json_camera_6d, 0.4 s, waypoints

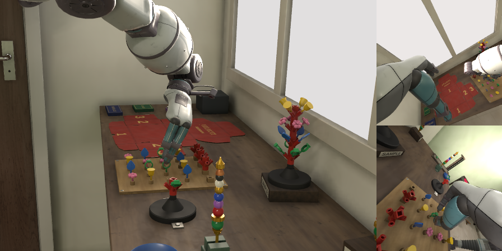R -54 75 1217, -34 93 12, 10 16 -98, 9, tips 22 37 153, 24 79 155, 9 55 93. L -210 -464 1348, -2 96 27, -97 4 -23, 119, tips 22 14 152, 30 -130 154, 6 -130 154. Camera 463, 2 -96 -27
{"right": {"position": [-0.054, 0.075, 1.217], "rotation": [0.934, 0.325, 0.145, 0.097, 0.162, -0.982], "gripper": 0.009, "thumb": [0.022, 0.037, 0.153], "index": [0.024, 0.079, 0.155], "middle": [0.009, 0.055, 0.093]}, "left": {"position": [-0.210, -0.464, 1.348], "rotation": [0.237, 0.269, -0.934, -0.971, 0.044, -0.233], "gripper": 0.119, "thumb": [0.022, 0.014, 0.152], "index": [0.030, -0.130, 0.154], "middle": [0.006, -0.130, 0.154]}}

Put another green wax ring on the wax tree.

{"right": {"position": [-0.055, 0.082, 1.219], "rotation": [0.936, 0.321, 0.146, 0.097, 0.163, -0.982], "gripper": 0.009, "thumb": [0.022, 0.037, 0.153], "index": [0.024, 0.079, 0.155], "middle": [0.008, 0.055, 0.093]}, "left": {"position": [-0.210, -0.464, 1.348], "rotation": [0.236, 0.268, -0.934, -0.971, 0.044, -0.233], "gripper": 0.119, "thumb": [0.022, 0.014, 0.152], "index": [0.030, -0.130, 0.154], "middle": [0.006, -0.130, 0.154]}}
